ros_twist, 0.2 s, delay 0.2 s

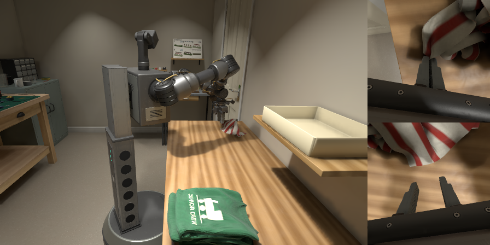R 582 -85 89, 12 3 -99, -17 -98 -5, 40. L 715 61 19, 20 -21 -96, -74 -68 -1, 3. Base. Camera -348 -1126 566, 48 81 -34, 86 -50 2

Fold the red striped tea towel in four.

right_twist: {linear: {x: 0.055, y: 0.037, z: -0.045}, angular: {x: -0.03, y: 0.03, z: -0.05}}
right_gripper: {position: 0.040}
left_twist: {linear: {x: 0.002, y: 0.028, z: 0.035}, angular: {x: -0.06, y: 0.07, z: -0.08}}
left_gripper: {position: 0.000}
cmd_vel: {linear: {x: 0.000, y: 0.000}, angular: {z: 0.00}}
